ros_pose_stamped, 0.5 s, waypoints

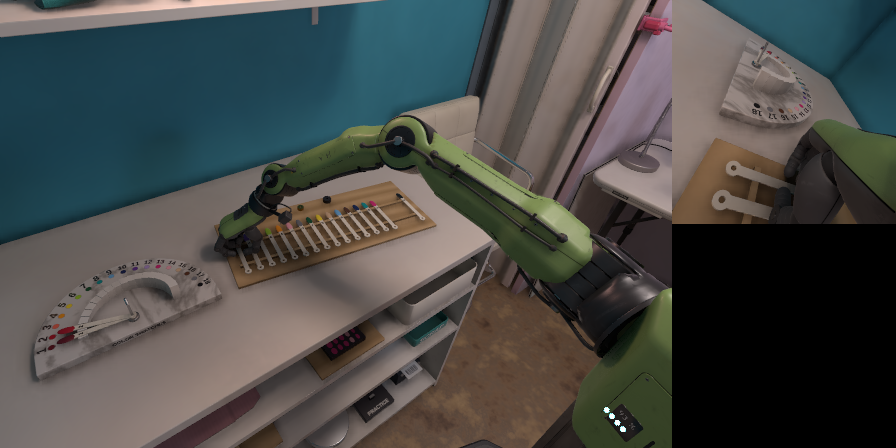R 527 -616 10, 2 -1 -100, 99 -10 2, 6, tips 17 32 106, 18 62 107, 6 43 74, -10 40 66. Base. Camera 540 68 659, -26 -72 -64, -95 30 4
pose: {position: {x: 0.5274, y: -0.6165, z: 0.0098}, orientation: {x: 0.743, y: 0.670, z: 0.003, w: 0.011}}
gripper: {position: 0.0058}
thumb: {thumb_x: 0.0174, thumb_y: 0.0320, thumb_z: 0.1059}
index: {index_x: 0.0178, index_y: 0.0624, index_z: 0.1074}
middle: {middle_x: 0.0059, middle_y: 0.0431, middle_z: 0.0738}
ring: {ring_x: -0.0099, ring_y: 0.0402, ring_z: 0.0657}
base: {forward: 0.0000, left: 0.0000, turn_left: 0.000}

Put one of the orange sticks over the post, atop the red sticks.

pose: {position: {x: 0.5267, y: -0.6165, z: 0.0077}, orientation: {x: 0.743, y: 0.670, z: 0.003, w: 0.011}}
gripper: {position: 0.0000}
thumb: {thumb_x: 0.0175, thumb_y: 0.0350, thumb_z: 0.1059}
index: {index_x: 0.0189, index_y: 0.0549, index_z: 0.1078}
middle: {middle_x: 0.0058, middle_y: 0.0433, middle_z: 0.0741}
ring: {ring_x: -0.0099, ring_y: 0.0402, ring_z: 0.0653}
base: {forward: 0.0000, left: 0.0000, turn_left: -0.001}
